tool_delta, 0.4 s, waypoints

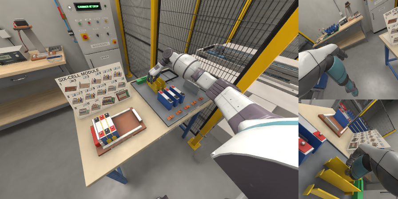R 25 523 726, -20 96 18, -84 -7 -55, 0, tips 22 47 152, 30 66 154, 5 66 154. L -626 287 -8, 0 100 1, 74 0 -67, 119, tips 21 13 152, 30 -130 154, 6 -130 154. Base. Head -28 46. Camera 616, 0 72 70, 100 0 0

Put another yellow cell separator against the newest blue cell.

R519549468500500500501t501511497i499494498m500496498 L500500501500500501500t500500500 B500500500
